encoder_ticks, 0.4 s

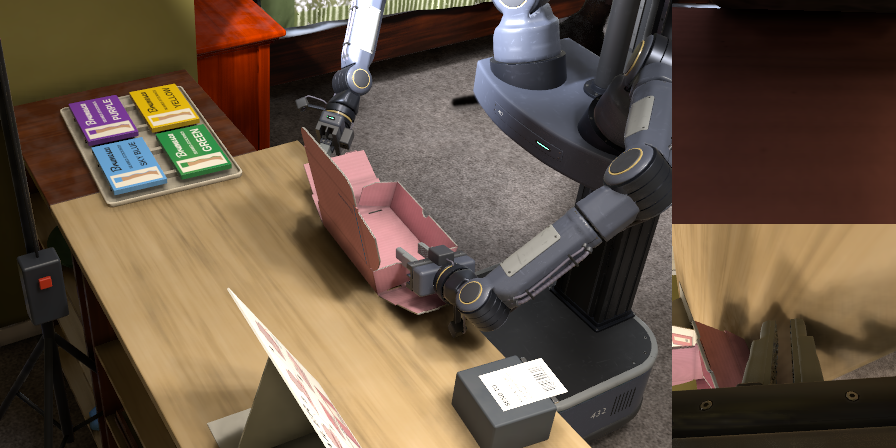R joints 59 73 38 103 -49 -10 37, 538 -209 735, 66 51 -55, -38 -42 -83, 10. L joints 40 81 30 60 18 74 48, 538 148 784, -6 -97 -24, 100 -7 6, 35. Torso joints 514. Base. Camera 1367 1222 1870, -42 -68 -61, -87 50 4
2720,2881,2483,3218,1485,1934,2473,10,2499,2974,2387,2729,2250,2886,2592,35,514,0,0,2048

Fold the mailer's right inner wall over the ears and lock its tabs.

2677,2852,2480,3269,1530,1858,2469,50,2499,2976,2387,2727,2249,2887,2593,35,514,0,0,2048
